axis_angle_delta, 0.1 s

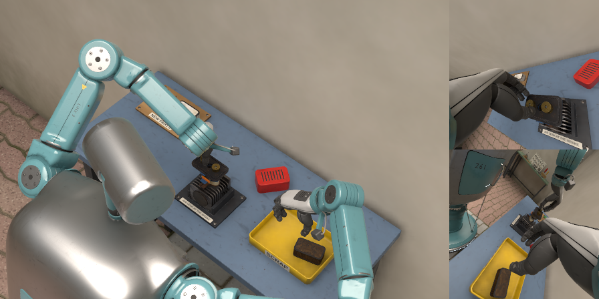R 438 -228 183, 0 1 -100, -1 100 1, 53, tips 15 13 125, 21 81 125, 4 80 126. L 459 71 177, 0 0 -100, -73 -68 0, 27, tips 15 -26 125, 21 -68 125, 4 -68 125. Base. Camera -411 -739 1680, 48 41 -78, 66 -75 1

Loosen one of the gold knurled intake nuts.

right position: 0.0 0.0 0.0; rotation: -0.94 0.34 -0.07 0.1; gripper: 5.3; thumb: 0.0 0.0 0.0; index: 0.0 0.0 0.0; middle: 0.0 0.0 0.0
left position: -0.1 -0.1 0.0; rotation: 0.00 0.00 -1.00 29.0; gripper: 2.6; thumb: 0.0 0.0 0.0; index: -0.1 0.0 0.0; middle: 0.0 0.0 0.0
base: 0.0 0.0 0.0
